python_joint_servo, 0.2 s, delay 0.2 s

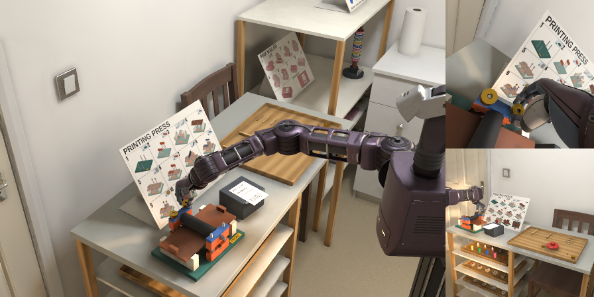R joints 85 30 -100 60 55 -70 86, 663 -253 120, 0 1 -100, 70 -71 -1, 18, tips 13 24 104, 20 53 105, 6 56 105, -9 36 47, -18 35 42. Torso joints 635. Base. Camera 475 992 1153, 5 -83 -55, -100 -6 0
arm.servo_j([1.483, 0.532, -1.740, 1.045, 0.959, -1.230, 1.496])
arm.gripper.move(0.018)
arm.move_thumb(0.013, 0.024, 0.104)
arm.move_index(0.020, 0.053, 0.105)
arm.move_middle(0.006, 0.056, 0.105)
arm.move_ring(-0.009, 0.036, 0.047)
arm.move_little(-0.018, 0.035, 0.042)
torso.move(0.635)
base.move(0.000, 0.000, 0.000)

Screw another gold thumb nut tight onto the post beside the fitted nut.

arm.servo_j([1.500, 0.467, -1.798, 0.973, 0.996, -1.306, 1.639])
arm.gripper.move(0.023)
arm.move_thumb(0.012, 0.021, 0.104)
arm.move_index(0.020, 0.056, 0.105)
arm.move_middle(0.005, 0.059, 0.105)
